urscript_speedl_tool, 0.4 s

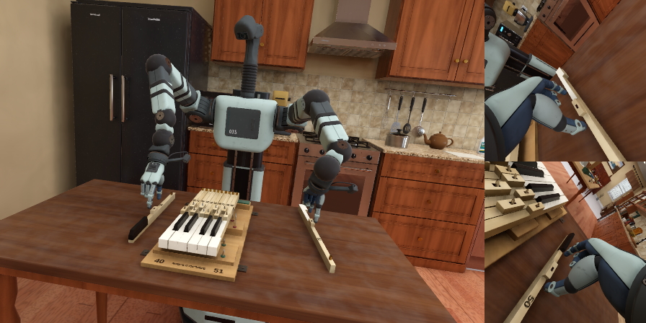R -241 350 858, 0 100 0, -10 0 -100, 43, tips 13 1 104, 13 77 105, 6 36 62, -8 34 56. L 261 352 870, 0 100 0, 1 0 -100, 43, tips 12 -1 104, 13 -77 105, 6 -36 62, -8 -34 55. Base. Camera 410, 2 23 97, 100 -10 0

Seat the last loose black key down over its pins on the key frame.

speedl(in_tool([0.003, -0.002, 0.019, 0.00, 0.00, 0.00]), a=5) # right
rq_move(151) # right
set_thumb([0.001, 0.020, 0.000]) # right
set_index([0.001, -0.019, 0.000]) # right
set_middle([0.000, 0.000, 0.000]) # right
set_ring([0.000, 0.000, 0.000]) # right
speedl(in_tool([0.000, 0.000, 0.000, 0.00, 0.00, 0.00]), a=5) # left
rq_move(120) # left
set_thumb([0.000, 0.000, 0.000]) # left
set_index([0.000, 0.000, 0.000]) # left
set_middle([0.000, 0.000, 0.000]) # left
set_ring([0.000, 0.000, 0.000]) # left
set_base([0.000, 0.000, 0.000])
